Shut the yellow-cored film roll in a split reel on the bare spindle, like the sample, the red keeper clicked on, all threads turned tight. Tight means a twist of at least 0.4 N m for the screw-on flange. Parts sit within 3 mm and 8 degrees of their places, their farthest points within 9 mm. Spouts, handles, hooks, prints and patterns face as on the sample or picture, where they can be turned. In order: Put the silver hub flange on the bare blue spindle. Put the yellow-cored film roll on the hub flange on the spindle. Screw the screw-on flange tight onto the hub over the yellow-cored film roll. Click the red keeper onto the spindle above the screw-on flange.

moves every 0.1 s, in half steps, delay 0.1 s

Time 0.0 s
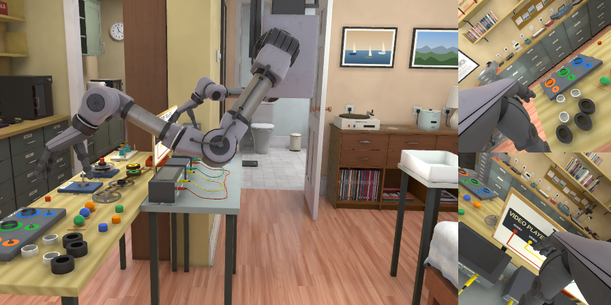C512 R452569701500600500400500503096t515488623i526605624m505606625r484606622l460602603e553527730 L400569497500600500600500497096t515512623i526395624m505394625r484394622l460398603e498552507

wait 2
Lr501511501l501502501
Lr504542494l505524507
Lr505563467l511553495
Lr504552447l512561467
Lr501524456l507540453
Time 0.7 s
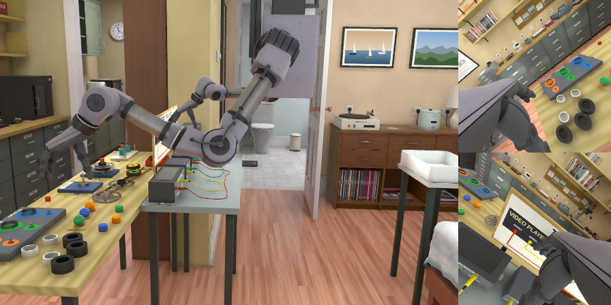C512 R452569701500600500400500503096t515488623i526605624m505606625r484606622l460602603e553527730 L400569497500600500600500497096t515512623i526395624m505394625r488436615l466424610e498552507

Lr500505478l502512465
Lr500501493l499498484
Lr500500495l500499494
L503498492500498500500l500500496
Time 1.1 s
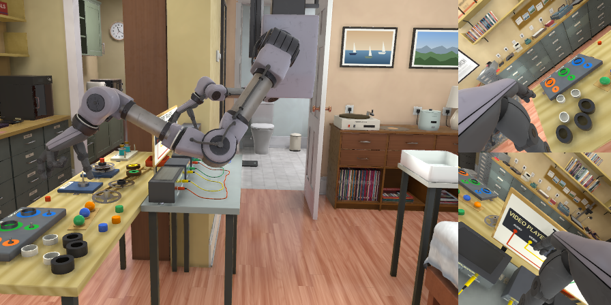C512 R452569701500600500400500503096t515488623i526605624m505606625r484606622l460602603e553527730 L400569497500600500600500497096t515512623i526395624m505394625r489461570l473463563e498552507

L509494481500496502500
L519502459500490504500t500497501i500503501m500504500
L530522438500482506500t500493501i499507501m500507500
L539540423502476506500t500490501i499510501m500510500
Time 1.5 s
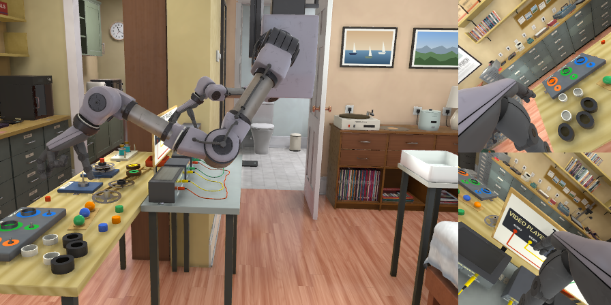C512 R451569701500600500400500503096t515488623i526605624m505606625r484606622l460602603e553527730 L402569493499600500600501500096t515512623i526395625m505394625r489460566l473463560e501552503

L544548419503472508500t500489501i499510500m500511500
L544550415503470508500t500489500i499510500m500511500
L546550415503468508500t500489500i499510500m500511500
L546548415503468508500t500489500i499511500m500511500
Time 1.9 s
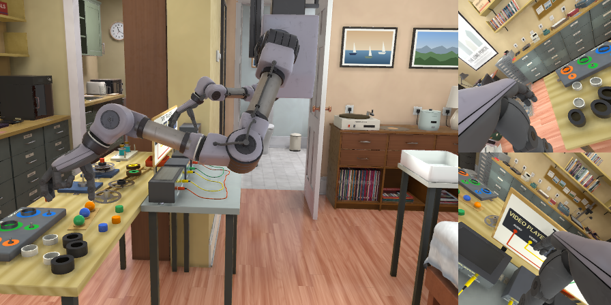C512 R452569701500600500400500503096t515488623i526605624m505606625r484606622l460602603e553526730 L411578476494600501598506520076t515499625i525408626m505408625r489460566l473463560e517550491

L548544412503468508500t500489500i499510500m500511500
L546542415505470508500t500489500i499510500m500511500
L542540417505474508500t500496500i500502500m500502500
L533532434502480506500t501482497i499509499m500509498r500500498l500500498
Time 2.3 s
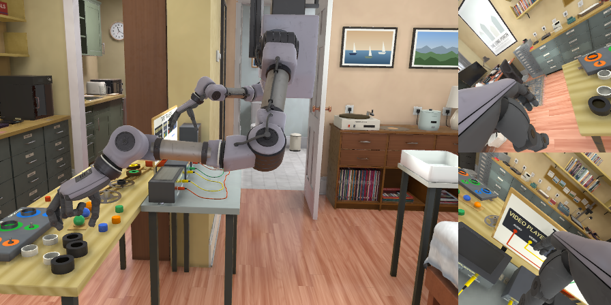C512 R452569701500600500400500503096t515488623i526605624m505606625r484606622l460602603e553526730 L420588458488599502590510542050t515486625i523421626m505421625r489460566l473463560e529545482

L523522452502486502500t500501500i500503500m500502500r500500499l500499500
L514512471500492502500t500499500m500503500l500500501
L505504490i500499500m500499501r500500501l500500501
hold
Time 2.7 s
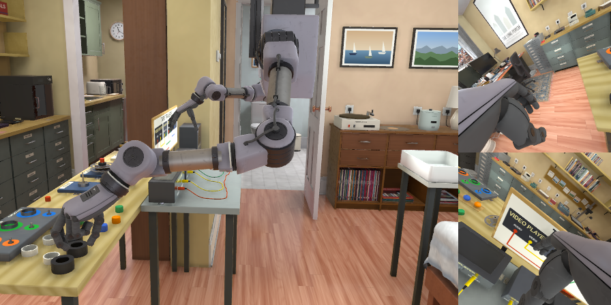C512 R452569701500600500400500503096t515488623i526605624m505606625r484606622l460602603e553526730 L425593447485599502585512552039t515480624i523426626m505426625r489460565l473462559e533542478

hold
hold
L500500500 B500499497
B502497491
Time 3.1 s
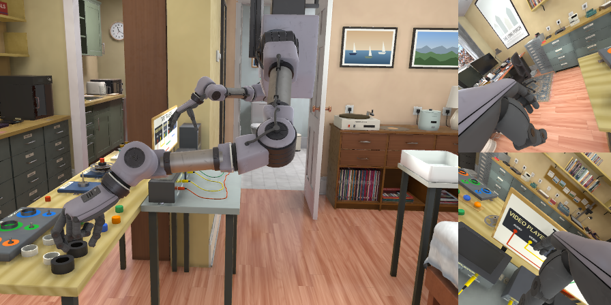C512 R452569701500600500400500503096t515488623i526605624m505606625r484606622l460602603e553527730 L426593447484599502585513552040t515480624i523426625m505426625r489460566l473462560e534542478

B503495481
B505492471
B506489462
B504486453
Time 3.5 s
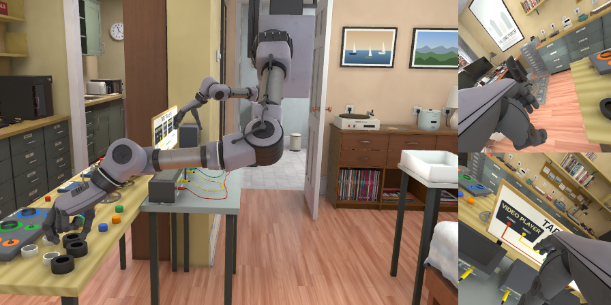C512 R457570709500600500400500510096t515488623i526605624m505606625r484606622l460602603e559527732 L415593458485599503588513546040t515480624i523426625m505426625r489460566l473462560e527542481

B502484444
B502482438
B503479431
B505477426
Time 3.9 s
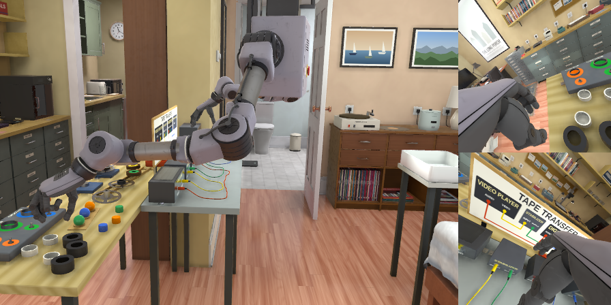C512 R476570731500600500403500526096t515488623i526605624m505606625r484606622l460602603e578526736 L393593489485599505594512531040t515480624i523426625m505426625r489460566l473462560e508542493

B506476422
B508475420
B510475416
B512475415
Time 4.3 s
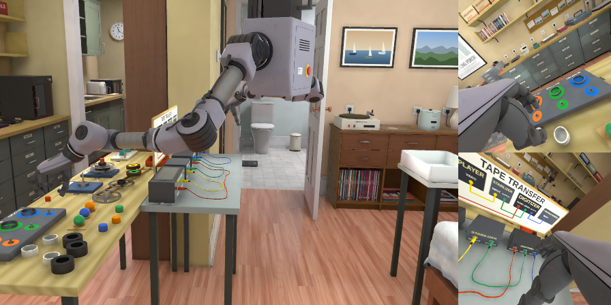C512 R507570755500600500412500548096t515488623i526605624m505606625r484606622l460602603e607526737 L370593540487599508599512508040t515480624i523426625m505426625r489460566l473462560e484542516

B512476418
B513476418
B513478421
B512479425
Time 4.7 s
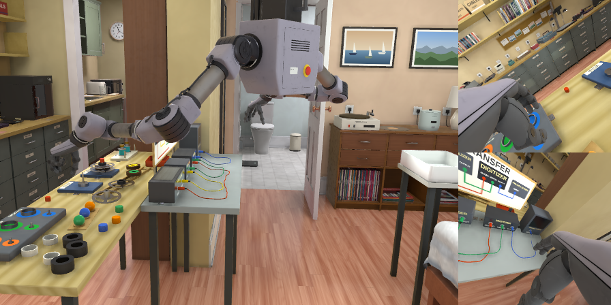C512 R542569774500600500426500568096t515488623i526605624m505606625r484606622l460602603e635526731 L357593598489599511598512484040t515480624i523426625m505426625r489460566l473462560e461542547

B511480430
B510481435
B509483441
B508486449
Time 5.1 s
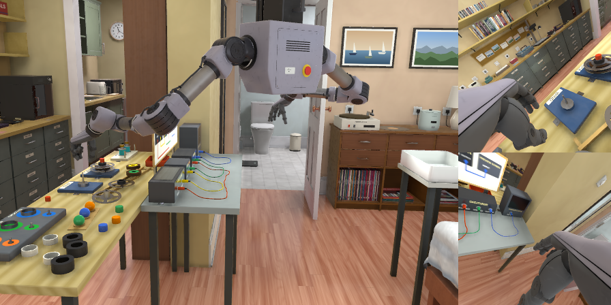C512 R573569782500600500441500581096t515488623i526605624m505606625r484606622l460602603e656526721 L357593647492599513593512465040t515480624i523426625m505426625r489460566l473462560e448542577

B507488457
B506491467
B504493476
B503496486
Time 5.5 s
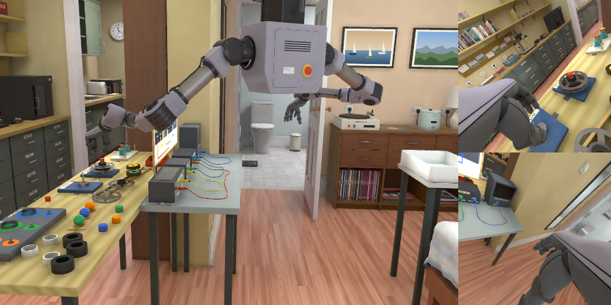C512 R592569784500600500451500587096t515488623i526605624m505606625r484606622l460602603e669526712 L361593675493599514588512454040t515480624i523426625m505426625r489460566l473462560e444542597

hold
hold
hold
hold
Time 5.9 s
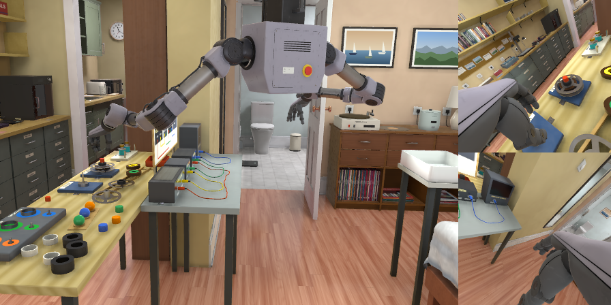C512 R595569783500600500453500588096t515488623i526605624m505606625r484606622l460602603e671526710 L362593678494599514587513453040t515480624i523426625m505426625r489460566l473462560e443542601

hold
hold
hold
R500506500e500506500 L500506500e500506500
R500520500e500520500 L500520500e500520500
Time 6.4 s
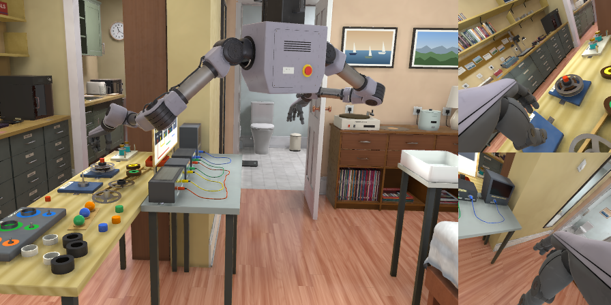C512 R595569783500600500453500588096t515488623i526605624m505606625r484606622l460602603e671527710 L362593678494599514587513453040t515480624i523426625m505426625r489460566l473462560e443542600

R500532500e500532500 L500532500e500532500
R500532500e500530502 L500532500e500532500
R500518500e500518502 L500518500e500520498
Re500504502
